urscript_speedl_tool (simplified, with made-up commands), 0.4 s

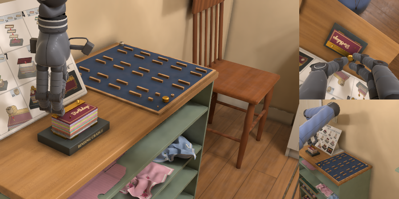R -183 453 817, 0 100 0, -6 0 -100, 6, tips 0 -14 176, 15 19 178, -15 10 176. Camera 1346, 3 46 89, 100 -7 0

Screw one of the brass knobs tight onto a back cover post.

speedl(in_tool([0.000, 0.001, -0.006, 0.00, 0.00, 0.04]), a=5)
rq_move(239)
set_thumb([0.000, -0.021, 0.006])
set_index([0.000, 0.027, 0.006])
set_middle([0.000, 0.007, 0.000])
